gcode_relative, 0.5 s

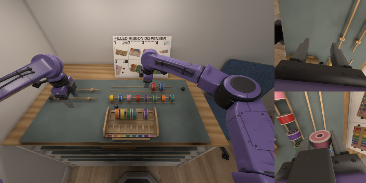R 639 -56 108, 26 0 -96, 96 0 26, 55. L 468 323 145, 0 -1 -100, 100 0 0, 57. Base. Camera 130 1 593, 66 0 -75, 0 -100 0

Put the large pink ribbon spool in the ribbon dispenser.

T1 G91 G1 X-119.3 Y-13.3 Z1.4 A0.0 B0.0 C0.0 S44.8
